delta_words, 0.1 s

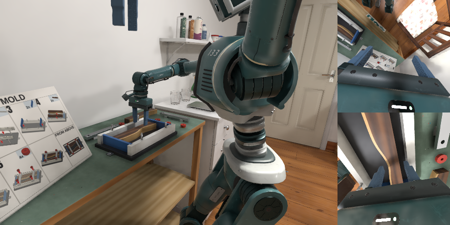R -124 350 1007, 0 100 1, -84 0 54, 54. L -88 -46 473, 0 100 0, -4 0 -100, 110. Base. Camera 1262, 1 28 96, 100 -4 0

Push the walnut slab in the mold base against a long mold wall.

R left 12 up 5 near 10 open 40 L right 0 B500500500
